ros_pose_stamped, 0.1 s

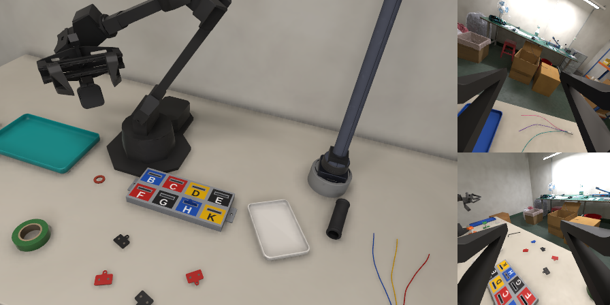R 220 -472 270, 68 73 0, 73 -68 -5, 66. L 357 472 267, 99 -1 -13, 4 -94 33, 66. Camera 624 -124 565, -74 -17 -65, -30 95 9
right_pose: {position: {x: 0.2202, y: -0.4716, z: 0.2705}, orientation: {x: -0.656, y: -0.266, z: -0.641, w: 0.297}}
right_gripper: {position: 0.0660}
left_pose: {position: {x: 0.3573, y: 0.4723, z: 0.2668}, orientation: {x: 0.742, y: 0.124, z: 0.649, w: 0.114}}
left_gripper: {position: 0.0660}

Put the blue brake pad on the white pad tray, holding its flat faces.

right_pose: {position: {x: 0.2202, y: -0.4669, z: 0.2648}, orientation: {x: -0.661, y: -0.283, z: -0.629, w: 0.296}}
right_gripper: {position: 0.0620}
